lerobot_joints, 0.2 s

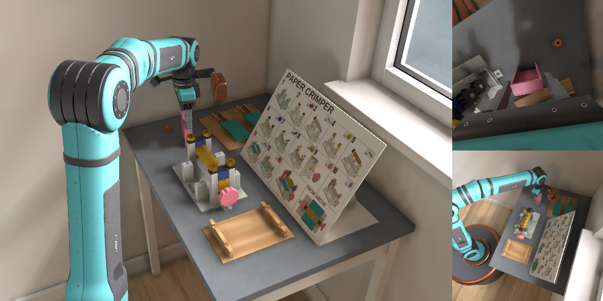R joints -35 10 101 0 68 63, 624 388 94, 0 0 -100, 48 88 0, 67. Camera -136 -617 903, 54 59 -60, 73 -68 0
{"j1.pos": -34.5, "j2.pos": 10.5, "j3.pos": 100.7, "j4.pos": 0.0, "j5.pos": 68.5, "j6.pos": 63.2, "grip.pos": 61}

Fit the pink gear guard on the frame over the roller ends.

{"j1.pos": -34.5, "j2.pos": 10.4, "j3.pos": 100.7, "j4.pos": 0.0, "j5.pos": 68.6, "j6.pos": 63.2, "grip.pos": 61}
